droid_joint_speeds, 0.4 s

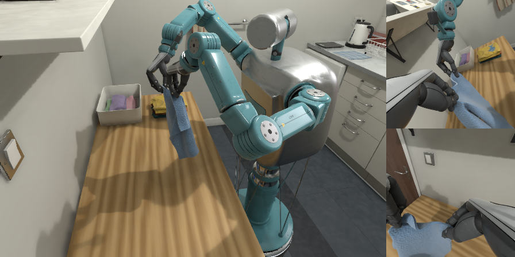R joints 147 28 -125 100 122 -40 72, 518 -29 385, -18 55 -82, 98 2 -21, 0, tips 15 39 125, 21 50 126, 4 46 125. L joints 99 32 -50 102 89 -88 15, 481 76 413, 5 -7 -100, -56 82 -9, 0, tips 14 -48 123, 23 -54 127, 5 -38 119. Torso joints 278. Base. Camera 613 806 772, -21 -80 -56, -97 25 0

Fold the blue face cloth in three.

[0.17, -0.20, 0.09, 0.00, -0.34, -0.47, 0.67, 1.00, 0.000, 0.000, 0.000, 0.000, 0.000, 0.000, 0.000, 0.000, 0.000, 0.01, 0.00, 0.00, 0.00, 0.00, 0.00, 0.00, 1.00, 0.000, 0.000, 0.000, 0.000, 0.000, 0.000, 0.000, 0.000, 0.000, -0.003, 0.000, 0.000, 0.000]
